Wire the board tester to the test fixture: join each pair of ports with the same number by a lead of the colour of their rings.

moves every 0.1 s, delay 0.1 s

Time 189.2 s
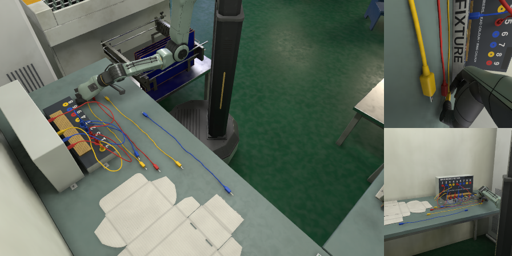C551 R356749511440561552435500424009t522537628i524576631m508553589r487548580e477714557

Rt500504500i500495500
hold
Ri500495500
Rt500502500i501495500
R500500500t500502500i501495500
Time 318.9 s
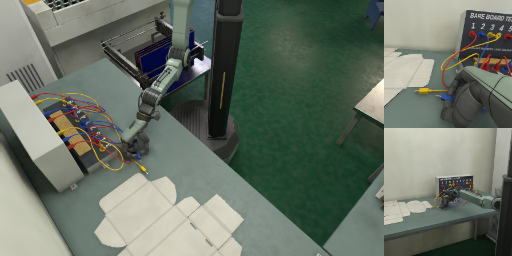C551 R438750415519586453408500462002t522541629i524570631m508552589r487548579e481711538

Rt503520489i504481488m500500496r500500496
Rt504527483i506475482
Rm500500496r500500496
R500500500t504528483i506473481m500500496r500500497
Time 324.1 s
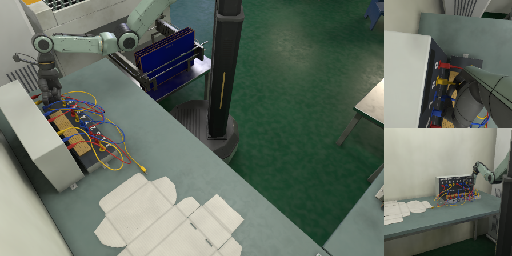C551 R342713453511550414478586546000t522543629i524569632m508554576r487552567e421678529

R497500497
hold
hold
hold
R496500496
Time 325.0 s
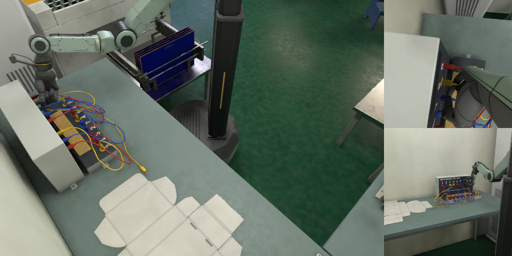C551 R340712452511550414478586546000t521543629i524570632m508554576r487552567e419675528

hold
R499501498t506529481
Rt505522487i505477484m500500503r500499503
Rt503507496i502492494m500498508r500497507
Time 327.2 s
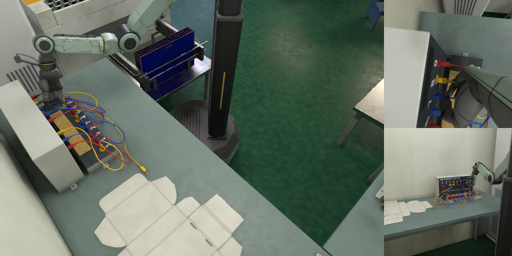C551 R343713453512550414478586546000t522541629i524569630m508552590r487548580e421679529

Rt500504500i501495500
Rt500500499i500499500
Rt501512493i502489493m500500498r500500498
Rt503523486i504479485m500499496r500500496
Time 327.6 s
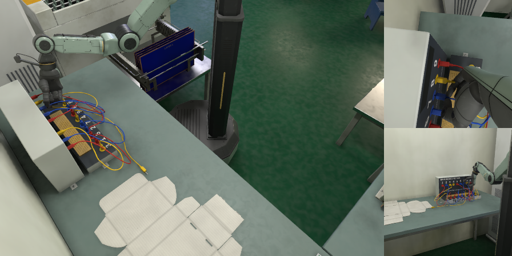C551 R343713453511550414478586546000t522542629i525567631m508552590r487548580e422679529

Rt505531480i507472479
Rm500500496r500500496
R497499497t505531479m500500496r500500497
R495500495t506531478i507471477m500500496r500500497
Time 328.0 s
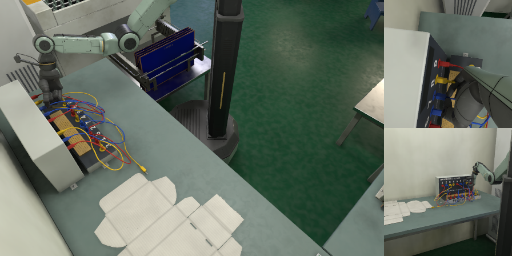C551 R343713453512550414478586546000t521543630i524567632m508552585r487548574e421679529

R492499492m500500496r500501497
R491500491
R489500489t506531478m500500496r500501497
R488501488
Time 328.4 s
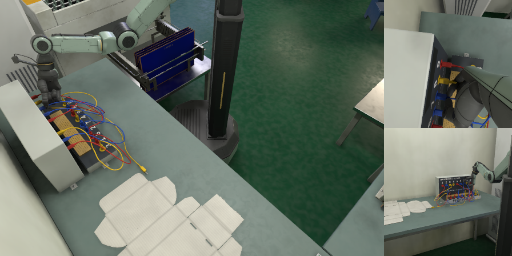C551 R342713452512550414478586547000t519544630i524568632m508552580r487549571e420676528

Ri507469476m500501497r500501497
hold
R496500496
R500500500t512529480i507470477m500501499r500501499
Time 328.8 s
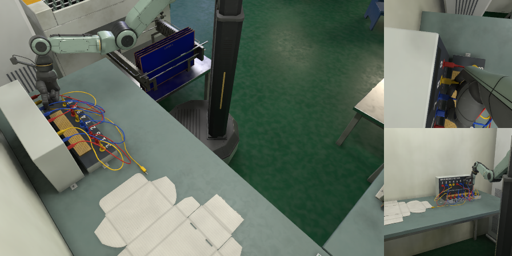C551 R341713451511550414479586547000t515545628i524567631m508553577r487550568e419675527

R503499503
R505499504
R505499504
R503499504
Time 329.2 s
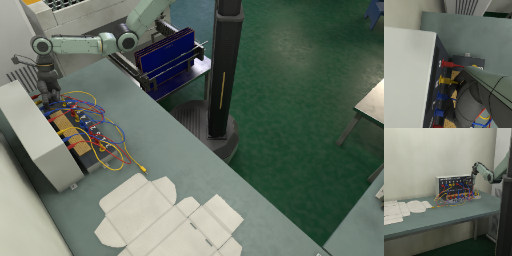C551 R342714452512550414478586546000t518544630i525566631m508554576r487551567e420677528

Rt507529479i506474481
hold
R497497503
Rt507527481i506475482
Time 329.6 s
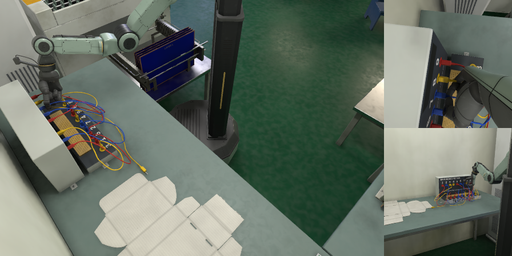C551 R343714452512550414478586547000t520547628i525562629m508554576r487551567e421678528

Rt505519487i504484488m500500502r500499503
R496497502t503502496i500501497m500499505r500498506
Rt502488500i498514501m499499511r500496509
R496497501t502486501i498516501m500499507r500497508
R496498500t502486502i498515502m500500503r500500507
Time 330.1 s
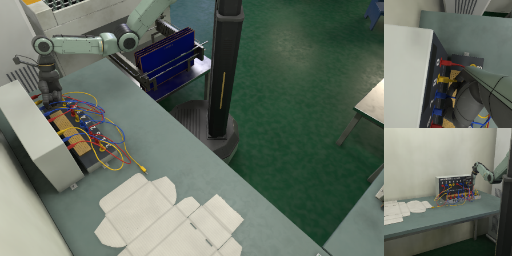C551 R343713452511550414478586547002t522541628i524571629m508552584r487548575e421678528

R499501500t500494501i499510501m500500503
R501498503t499500500m500500504
R502495507
R503492510500499501500i500500499
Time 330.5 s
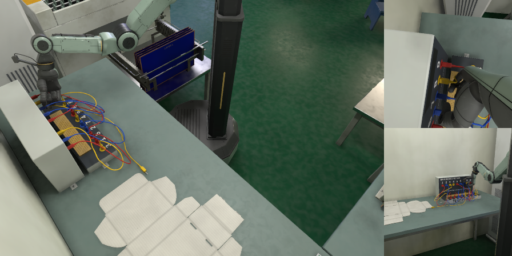C551 R342712453511550414478586547016t522533629i523584631m508552588r487549580e420677529

R504487510500498502500i500498500
R510481507500495504500
R519477500500491506500i500497500
R530475490499487509500i500497500
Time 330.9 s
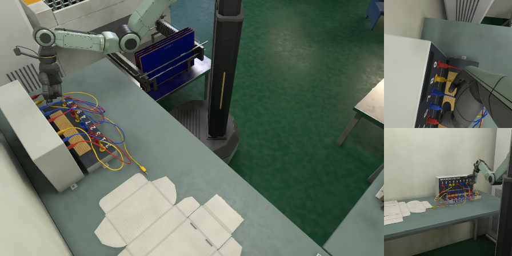C551 R346706456513550415471584545015t522533629i523582631m508552589r487549580e422680530

R538475482499484511500i500497500
R544479476499481513500
R548484472499480514500
R551490470499480514500
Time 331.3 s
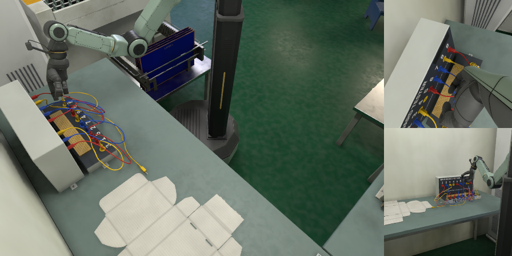C551 R363696448525553419446577534013t522534629i523579631m508552589r487549580e430686528

R552494469499480514500
R552497469499480514500
R552499470499481514500
R552501470499481514500
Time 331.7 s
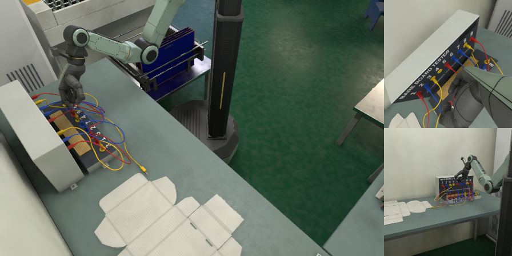C551 R387694435535560428423562514013t522534629i523579631m508552589r487549580e442692523

R552501469499480514500
R550504470499480514500
R547509472499480514500
R542516476499481513500
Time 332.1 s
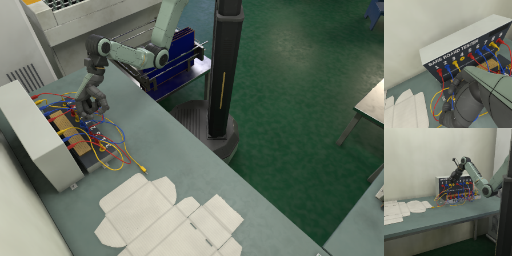C551 R409696422541568439411544489013t522534629i523579631m508552589r487549580e454696520

R538525479499481513500
R532535481498481514500
R527541484498481514500
R524545485499481514500
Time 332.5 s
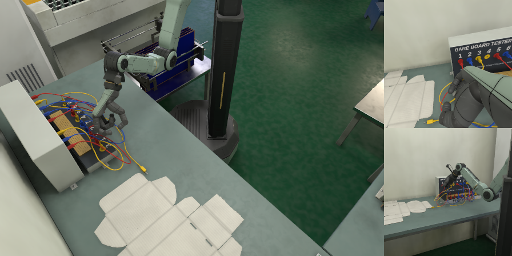C551 R425708413542576451411524461013t522534629i523579631m508552589r487549580e464701521

R523546486499481514500
R521546487499483513500
R518543489498485511500
R514537492498489508500
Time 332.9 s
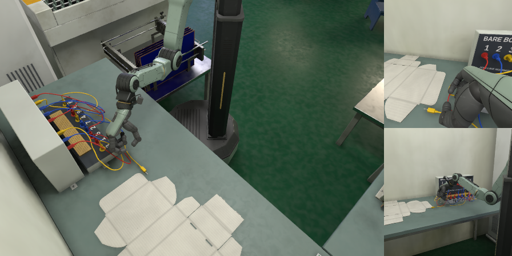C551 R435729407538584462422506437013t522534629i523579631m508552589r487549580e470704525

R509529495499493506500
R505520498500496503500
R502512499
R500505500
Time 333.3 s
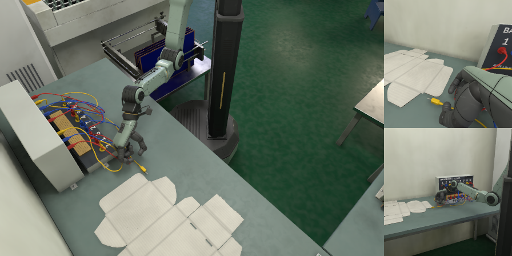C551 R439740405535587465429500430013t522534629i523579631m508552589r487549580e472705527

hold
R499500500
R499500500
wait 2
R503503498t500502500i500498500
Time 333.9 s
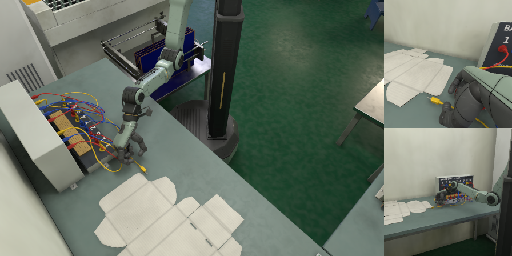C551 R439741405535587465429500430013t522534629i523579631m508552589r487549580e472706527

R506507495t501502499i501497499r500500499
R509512490499500501500t501508496i502491496m500500497r500500497
R511515488t500501500i500499500m500500501r500500499
R511516490t500503499i500497499m499500500
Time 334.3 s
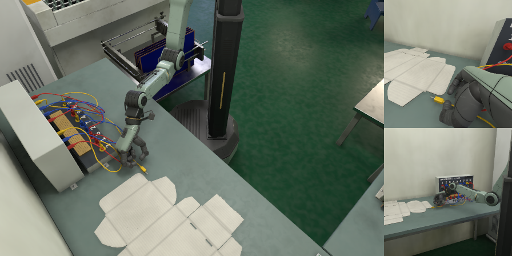C551 R442745402535587464429500430005t523539627i525573628m508552588r487549578e473705526

R508514493t500497502i499504502m500500502r500500502
R505510495t500498501r500500501
R503506497
hold
